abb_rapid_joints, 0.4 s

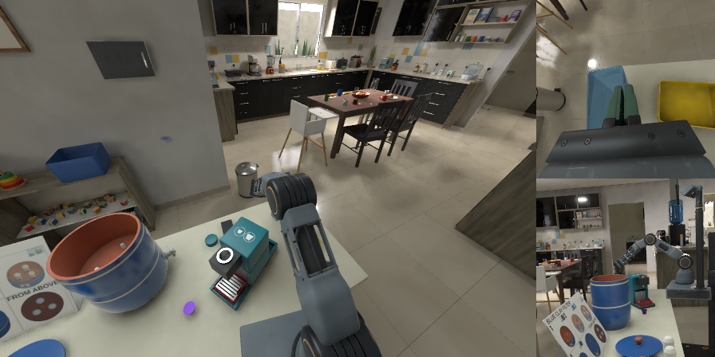R joints -7 47 85 -70 58 -57, 636 -81 179, 28 -77 -58, -94 -34 -1, 3. Torso joints 470. Base. Camera 24 148 780, 77 -17 -62, -22 -98 0
MoveAbsJ [-6.9,47.5,85.3,-69.7,58.0,-56.8], vmax, fine, tool0;
g_MoveTo 2.8;
Set_torso [469.8];
Set_base [0.0,0.0,0.0];

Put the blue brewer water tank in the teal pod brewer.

MoveAbsJ [-7.1,42.1,90.5,-72.6,54.6,-58.0], vmax, fine, tool0;
g_MoveTo 0.0;
Set_base [0.2,0.0,0.0];
